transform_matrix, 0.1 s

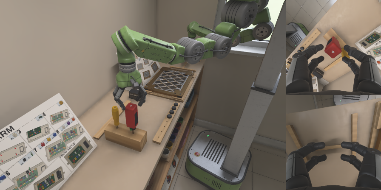R 459 -194 70, 0 0 -100, -10 100 0, 36, tips 18 -26 131, 18 26 131, -18 26 131, -18 -26 131. L 288 735 242, 0 0 -100, 53 85 0, 52, tips 18 34 146, 18 -34 146, -18 -34 146, -18 34 146. Base. Camera -119 1158 676, 52 -64 -56, -79 -61 -3
right matrix: -0.995 -0.099 0.001 0.459 -0.099 0.995 -0.003 -0.194 -0.001 -0.003 -1.000 0.070; gripper: 0.036; thumb: 0.018 -0.026 0.131; index: 0.018 0.026 0.131; middle: -0.018 0.026 0.131; ring: -0.018 -0.026 0.131
left matrix: -0.850 0.526 -0.004 0.288 0.526 0.850 0.003 0.735 0.005 0.000 -1.000 0.242; gripper: 0.052; thumb: 0.018 0.034 0.146; index: 0.018 -0.034 0.146; middle: -0.018 -0.034 0.146; ring: -0.018 0.034 0.146
base: 0.000 0.000 0.000

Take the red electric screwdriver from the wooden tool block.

right thumb: 0.018 -0.026 0.132; middle: -0.018 0.026 0.130
left matrix: -0.850 0.526 -0.007 0.289 0.526 0.850 0.003 0.732 0.008 -0.001 -1.000 0.215; index: 0.018 -0.034 0.147; middle: -0.018 -0.034 0.147; ring: -0.018 0.034 0.147
